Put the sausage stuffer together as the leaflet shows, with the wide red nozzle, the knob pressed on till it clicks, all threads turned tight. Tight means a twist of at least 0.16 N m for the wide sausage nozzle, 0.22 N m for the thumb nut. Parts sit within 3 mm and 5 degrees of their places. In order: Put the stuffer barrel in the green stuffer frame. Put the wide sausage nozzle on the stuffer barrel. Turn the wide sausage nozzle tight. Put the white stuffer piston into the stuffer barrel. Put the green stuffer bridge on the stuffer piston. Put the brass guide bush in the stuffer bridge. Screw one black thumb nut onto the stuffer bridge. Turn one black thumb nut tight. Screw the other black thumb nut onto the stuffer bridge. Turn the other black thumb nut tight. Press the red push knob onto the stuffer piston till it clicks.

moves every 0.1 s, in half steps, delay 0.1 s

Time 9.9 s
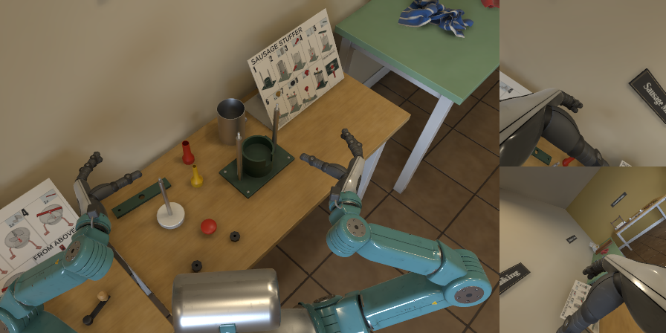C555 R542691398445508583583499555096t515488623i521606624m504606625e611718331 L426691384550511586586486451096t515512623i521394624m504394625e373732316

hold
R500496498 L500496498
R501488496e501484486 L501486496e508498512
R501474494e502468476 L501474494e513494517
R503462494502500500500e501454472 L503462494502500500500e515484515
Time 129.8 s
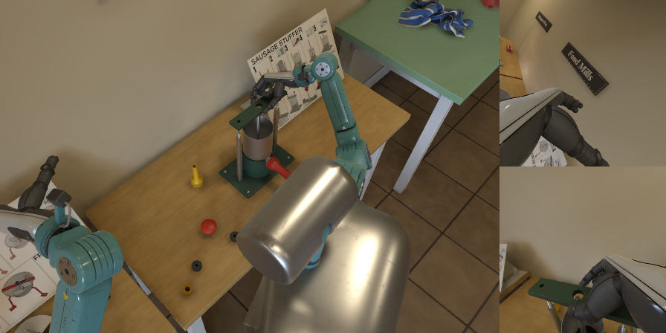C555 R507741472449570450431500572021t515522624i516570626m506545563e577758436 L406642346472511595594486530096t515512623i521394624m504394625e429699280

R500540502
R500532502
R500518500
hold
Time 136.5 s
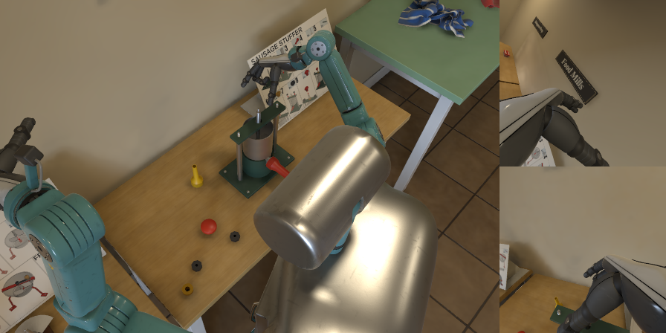C555 R501724466459576450432511572066t515492624i515601625m506544574e578733436 L406619346472511595594486530096t515512623i521394624m504394625e438683298

R435546423499502486500
R441548422500502490500
R446550421500502492500
R450554417
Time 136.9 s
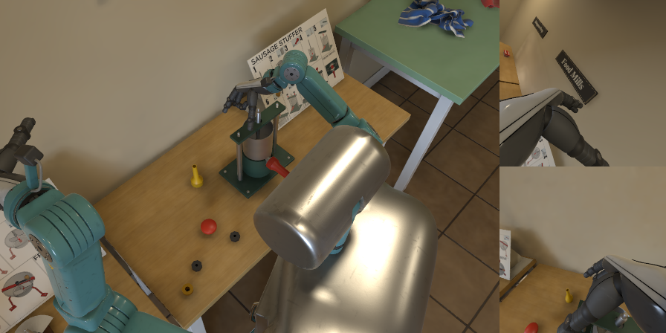C555 R488734450466579450434518573066t515492624i515601625m506544574e575736435 L406619346472511595594486530096t515512623i521394624m504394625e438683298

R456556419498500500500
R462560418497498504500
R466564418497496506500
R471566417496496509500
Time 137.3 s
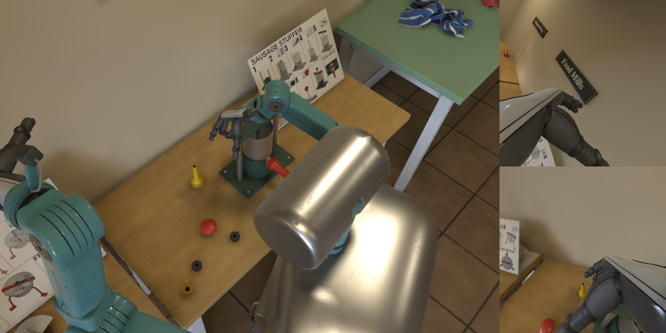C555 R479746433466579449434519572066t515492624i515601625m506544574e573743427 L406619346472511595594486530096t515512623i521394624m504394625e438683298

R475568418496494511500
R479568419496492511500
R480570421497490514500
R482574421497488516500
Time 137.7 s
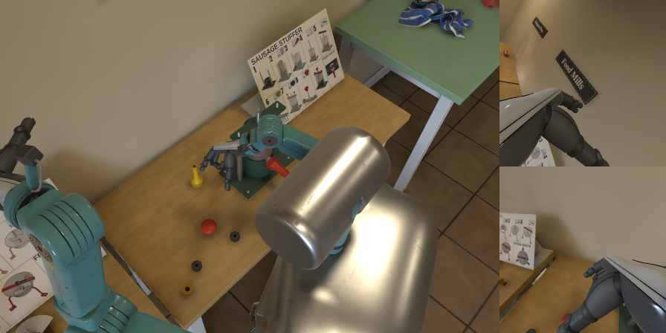C555 R474760415463575445429516569066t515492624i515601625m506544574e576751413 L406619346472511595594486530096t515512623i521394624m504394625e438683298

R482576421495486515500
R484576424493482517500
R483576426493480517500
R483578428493478515500
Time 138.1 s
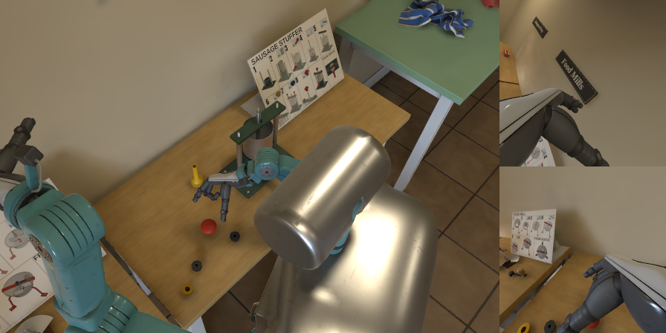C555 R470776399462568438420509559066t515492624i515601625m506544574e579754403 L406619346472511595594486530096t515512623i521394624m504394625e438683298

R481578427493474515500e485508493
R477578429493470515500
R474576430493470513500
R473570440497472507500
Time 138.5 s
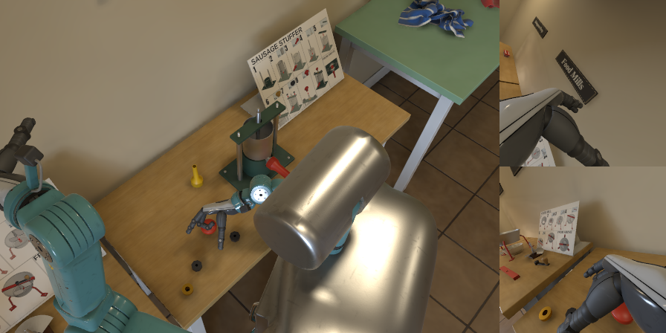C555 R465792383468561428409503542066t515492624i515601625m506544574e573756404 L406619346472511595594486530096t515512623i521394624m504394625e438683298

R473560448497476506500
R477542459497482504500
R485528473498490502500
R493514484
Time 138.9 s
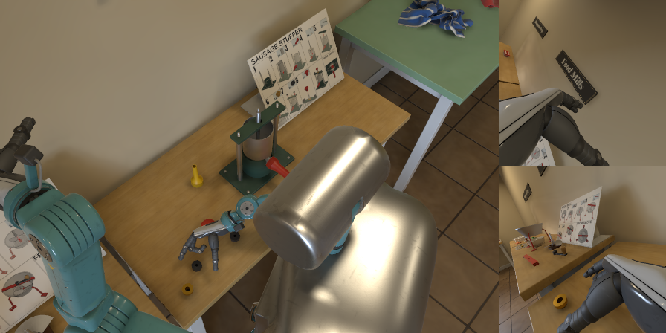C555 R461803373477558422404500528066t515492624i515601625m506544574e564757405 L406619346472511595594486530096t515512623i521394624m504394625e438683298

hold
hold
R498500500i500499500
R492510490t500506500i500492500
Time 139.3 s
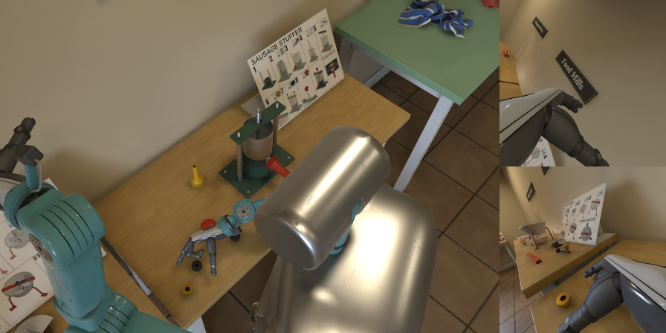C555 R460804371478558422404500527066t515492624i515601625m506544574e563757404 L406619346472511595594486530096t515512623i521394624m504394625e438683298

R482520476t500512500i500487500
R478526467t500511500i500487500
R478528465t500510499i500487500
R482528466t500511500i500487500
